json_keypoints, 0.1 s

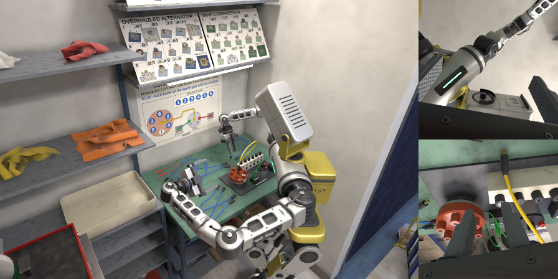R 262 -443 146, -29 29 -91, -67 -74 -2, 33. L 388 37 345, -69 -71 -13, 41 -53 74, 110. Base. Camera 342 911 1043, 4 -86 -52, -100 -5 -1
{"right": {"points": [297.1, -478.3, 255.4, 279.7, -423.9, 146.7, 244.5, -462.8, 145.5]}, "left": {"points": [470.1, 123.2, 359.8, 414.4, 3.1, 392.9, 360.8, 71.7, 296.3]}, "base": [0.0, 0.0, 0.000]}

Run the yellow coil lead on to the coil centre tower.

{"right": {"points": [287.6, -508.6, 246.1, 277.9, -465.0, 131.7, 243.4, -504.6, 131.6]}, "left": {"points": [470.2, 123.2, 359.7, 414.4, 3.1, 392.7, 360.9, 71.8, 296.2]}, "base": [-0.1, 0.1, 0.000]}
